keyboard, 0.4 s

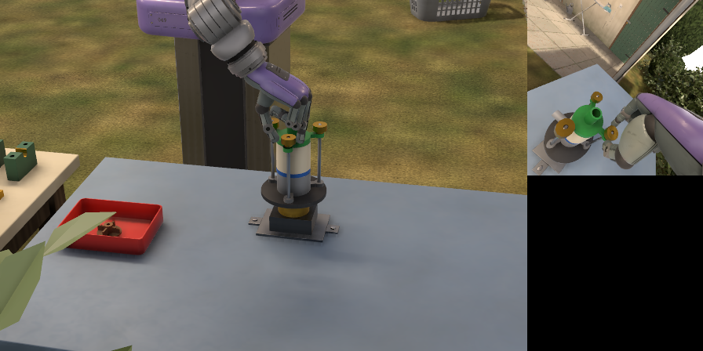R 30 559 1188, -1 100 -1, 99 1 -13, 9, tips 15 27 122, 17 69 123, 7 33 70, -8 28 65, -17 31 57. Base. Camera 1561, -1 47 88, 100 2 0

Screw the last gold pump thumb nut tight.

> q46 x3 thumb 0 4 1 index -1 -3 0 middle -1 4 16 ring -1 3 14 little -1 2 14
